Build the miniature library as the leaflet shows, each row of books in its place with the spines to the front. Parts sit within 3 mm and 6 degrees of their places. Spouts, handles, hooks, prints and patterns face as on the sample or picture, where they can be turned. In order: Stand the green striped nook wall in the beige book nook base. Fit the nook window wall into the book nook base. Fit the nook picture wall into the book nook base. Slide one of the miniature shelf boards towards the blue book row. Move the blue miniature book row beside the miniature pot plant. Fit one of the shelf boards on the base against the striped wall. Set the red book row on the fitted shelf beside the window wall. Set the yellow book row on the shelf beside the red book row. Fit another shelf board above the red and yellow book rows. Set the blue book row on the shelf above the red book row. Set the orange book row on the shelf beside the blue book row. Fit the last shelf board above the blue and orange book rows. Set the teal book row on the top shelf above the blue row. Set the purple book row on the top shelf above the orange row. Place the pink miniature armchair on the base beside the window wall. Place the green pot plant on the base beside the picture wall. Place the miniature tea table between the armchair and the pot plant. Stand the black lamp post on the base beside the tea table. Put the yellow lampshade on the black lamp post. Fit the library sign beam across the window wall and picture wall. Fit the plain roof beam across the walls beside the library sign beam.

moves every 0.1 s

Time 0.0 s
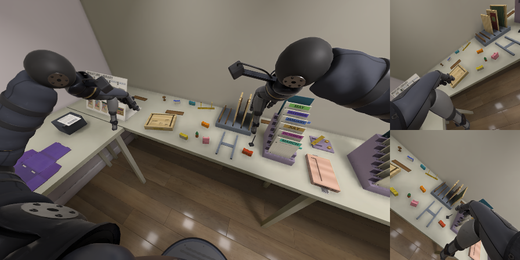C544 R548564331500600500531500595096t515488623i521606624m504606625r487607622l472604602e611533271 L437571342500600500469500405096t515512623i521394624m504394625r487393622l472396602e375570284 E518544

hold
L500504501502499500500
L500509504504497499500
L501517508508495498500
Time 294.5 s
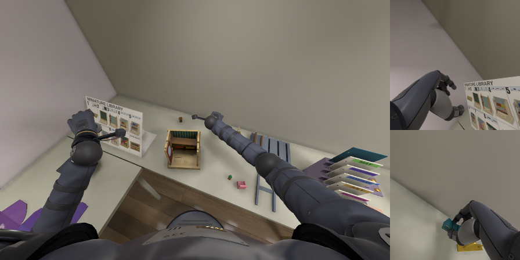C552 R529659389508597522535477591007t515530625i516560626m507544565r490541558l478541553e565607292 L393602338461571559539570441028t514482624i515424626m506456574r490460566l479461560e396616227 E500552

R482459472500497499500e517503493 L478535464501495500500
R481460472500496499500e513503494 L477537464500494500500
R481460472500496500500e509501497 L478536466500494500500
R480461471500497500500e505500499 L482531471500495500500
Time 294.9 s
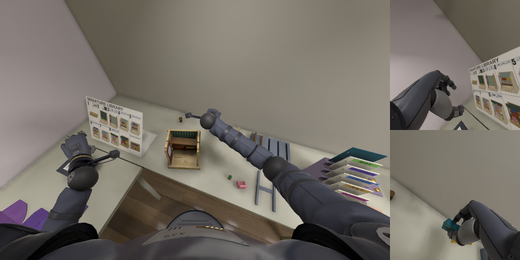C552 R521642376507597523530476592007t515530625i516560626m507545564r490541558l478541552e571608290 L384618323457571556544571444028t514482624i515424626m506456574r490460566l479461560e403615205 E500552

R479461471501497499500e501499501 L486525476500496500500
R478462471501496499500 L490517484
R476463470500496500500 L494509491
R474466469500496500500 L498503497500499500500
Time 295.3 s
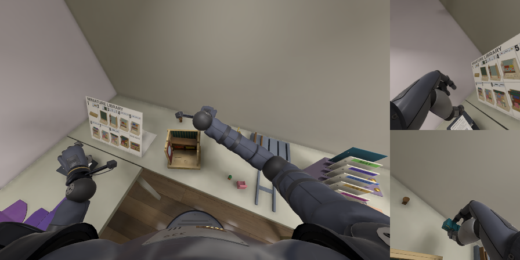C552 R511625364507597525525474593007t515530625i516560626m507545564r490541558l478541552e571608290 L380624317455571555545571446028t514482624i515424626m506456574r490460566l479461560e408613196 E500552

R472469468501497499500
R469477466501497499500e480499505
R465486465500496499500
R463498465500496500500 L500500500
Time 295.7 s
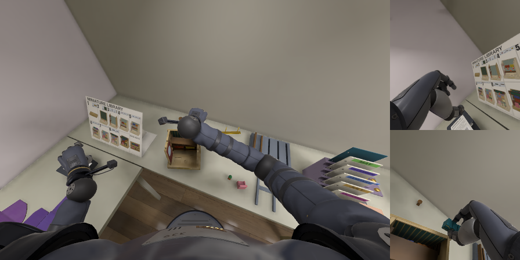C552 R498617349506596527520473594007t515530625i516560626m507545564r490541558l478541552e563608291 L380623317455571555546571446028t514482624i515424626m506456574r490460566l479461560e409614196 E500552

R462508466501497500500
R463517468501497500500
R465521470500497500500e477508490
R471521476500498500500
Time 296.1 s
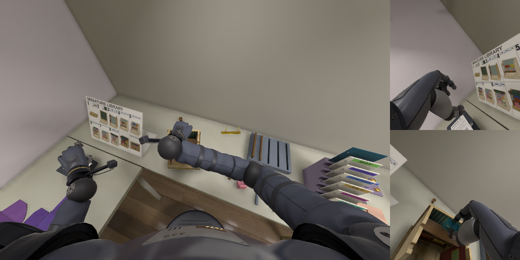C552 R482624335505596528516472595007t515530625i516560626m507545564r490541558l478541552e552612287 L380624317455571555546571446028t514482624i515424626m506456574r490460566l479461560e409614196 E500552

R477517482e486502496
R485512489e492498502
R493507494e497496504
R498503498
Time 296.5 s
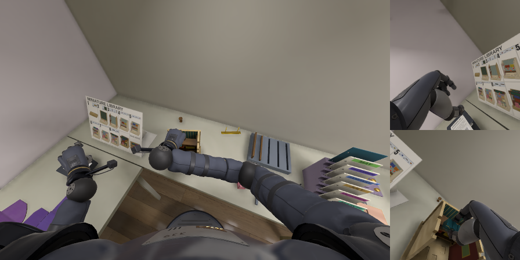C552 R477629331505596528515471595007t515530625i516560626m507545564r490541558l478541552e548612287 L380624317455571555546571446028t514482624i515424626m506456574r490460566l479461560e409614196 E500552

hold
hold
hold
R501502509499499500500e503494508
R501505518e505491511
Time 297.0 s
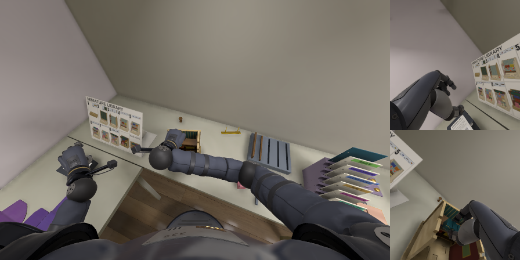C552 R477629333505596527515472595007t515530625i516560626m507545564r490541558l478541552e549611288 L380624317455571555546571446028t514482624i515424626m506456574r490460566l479461560e409614196 E500552

R502507524499499500500e505492509
R502508523499499500500e505492509
R501508515e504494506
R500508507
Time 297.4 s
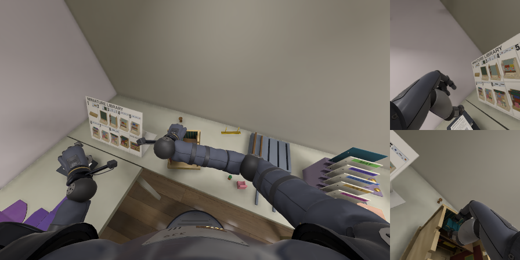C552 R477633341505596526514473595007t515530625i516560626m507545564r490541558l478541552e550608292 L380624317455571555546571446028t514482624i515424626m506456574r490460566l479461560e409614196 E500552

R500505501
R501502500
hold
hold
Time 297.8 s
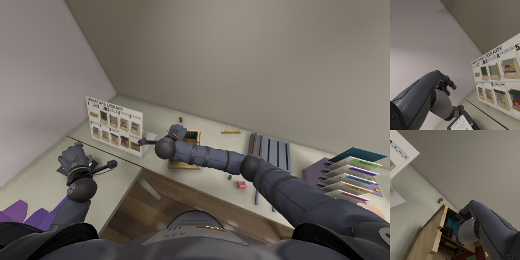C552 R477634342505596526514473595007t515530625i516560626m507545564r490541558l478541552e550608292 L380624317455571555546571446028t514482624i515424626m506456574r490460566l479461560e409614196 E500552

Rt501507498i501494498r500501500
Rt500502499i500498499
Rt500499500i500501500r500499500
Rt500498500i500502500r500499500
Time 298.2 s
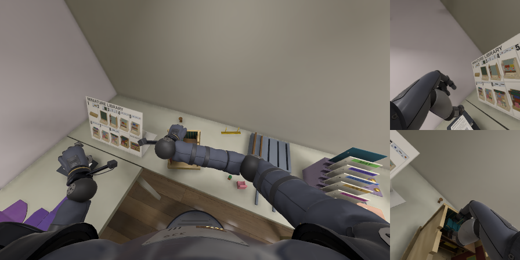C552 R477634342505596526514473595009t515529625i515561626m507545564r490542558l478541552e550608292 L380624317455571555546571446028t514482624i515424626m506456574r490460566l479461560e409614196 E500552

Rt500497500i500503500
Rt500496500i499504500
Rt500495500i499507500m500500502r500500503l500499502
Rt500498500m500497505r500499504
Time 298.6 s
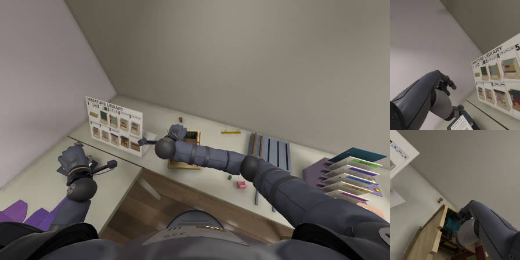C552 R477634342505596526514473595015t515525625i515565626m507545565r491541558l478541553e550608292 L380624317455571555546571446028t514482624i515424626m506456574r490460566l479461560e409614196 E500552

Rm500499504l500499505
hold
Rm500500502r500500502l501499504
Ri500502500m500500502l500500502
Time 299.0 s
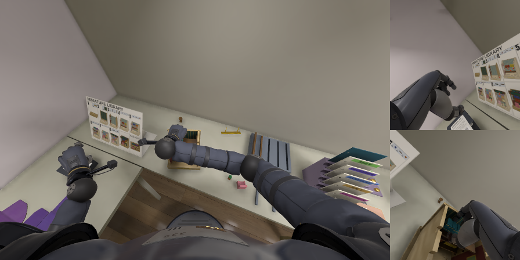C552 R477634342505596526514473595016t515525625i515568626m507543570r491540563l479539558e550608292 L380624317455571555546571446028t514482624i515424626m506456574r490460566l479461560e409614196 E500552

R500498500i500502499m500500502r500500502l500500502
R500492500m500500502r499500502l500500501
R500486500m499500502
R500482497m499500502r500500502
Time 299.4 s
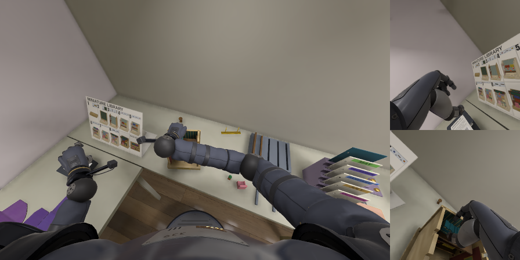C552 R477630342505596526514473595017t515525625i515570625m506543572r490540565l478539560e550607292 L380624317455571555546571446028t514482624i515424626m506456574r490460566l479461560e409614196 E500552

R500482494i500500501m500500502
R500487494i500499501
R500492495
hold
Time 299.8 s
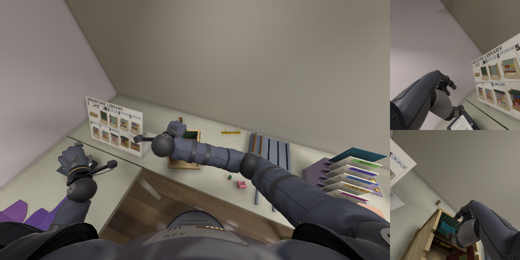C552 R477625339505596527514473595017t515525625i515570626m507543574r490540566l478539560e549606293 L380624317455571555546571446028t514482624i515424626m506456574r490460566l479461560e409614196 E500552

hold
hold
E507499
E527495
E557490
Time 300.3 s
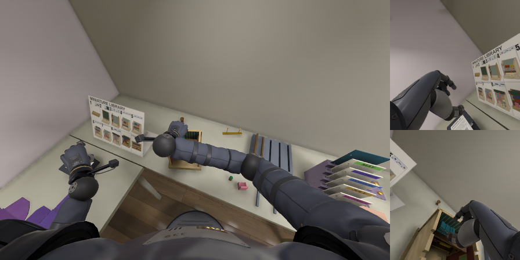C552 R481625340506596526517473595017t515525625i515569626m507543574r490540566l478539560e551606291 L383624320457571556544571444028t514482624i515424626m506456574r490460566l479461560e408614199 E502552

E591484
E620479
E641476
E650474
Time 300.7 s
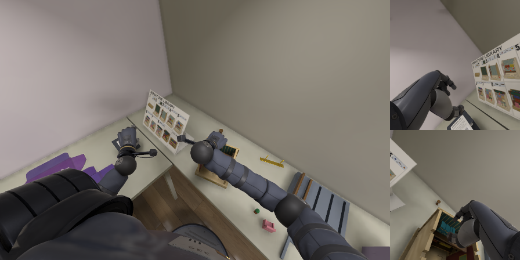C547 R531627336517596521557473578017t515525625i515569626m507543574r490540566l478539560e573608261 L435626361486571569515571431028t514482624i515424626m506456574r490460566l479461560e404616241 E528547

E647475
E633477
E608482
E575487
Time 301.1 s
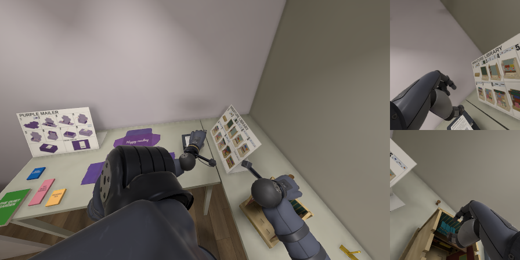C542 R586629298526596508590473533017t515525625i515569626m507543574r490540566l478539560e579610213 L520628373527571565474571434028t514482624i515424626m506456574r490460566l479461560e428618291 E562541

hold
hold
hold
hold
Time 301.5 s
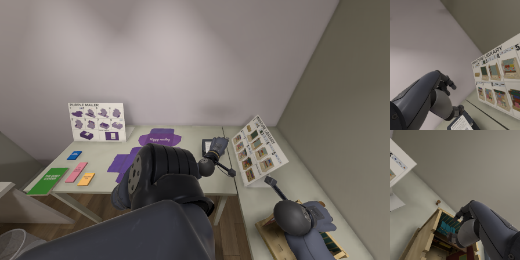C540 R595630285526596505594473520017t515525625i515569626m507543574r490540566l478539560e576611202 L541628369536571561465571439028t514482624i515424626m506456574r490460566l479461560e437618300 E570540

hold
hold
hold
R497496493t500498500i500502500
R493491484
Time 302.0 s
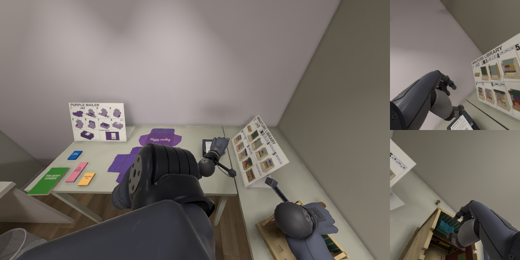C540 R594629283527596505594473520018t515524625i515570626m507543574r490540566l478539560e577611201 L541629368536571561465571439028t514482624i515424626m506456574r490460566l479461560e438618300 E570540

R489486473e507501484
R486482466
R487482469500499500500e501506483
R489486475e474525489
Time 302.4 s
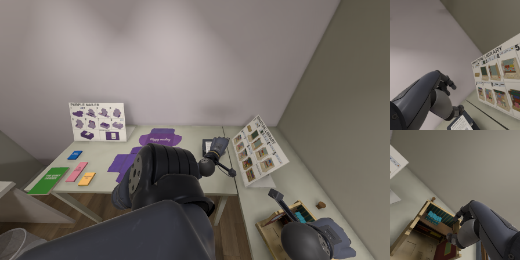C540 R589621271527596506594473521020t515523625i515571626m507543574r490540566l478539560e578612194 L541628369536571561465571439028t514482624i515424626m506456574r490460566l479461560e437618300 E570540

R493491483499500500500e467528495
R496496489499501500500e479516498
Re493505500
hold
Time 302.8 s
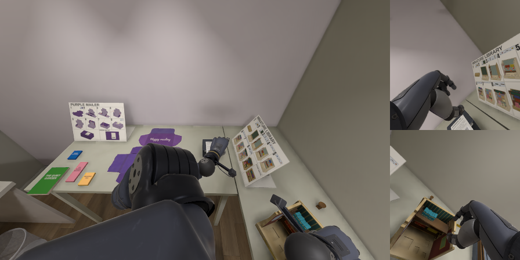C540 R588620267527596505594473520020t515523625i515571626m507543574r490540566l478539560e569620192 L541628368536571561465571439028t514482624i515424626m506456574r490460566l479461560e438618300 E570540

hold
hold
hold
hold
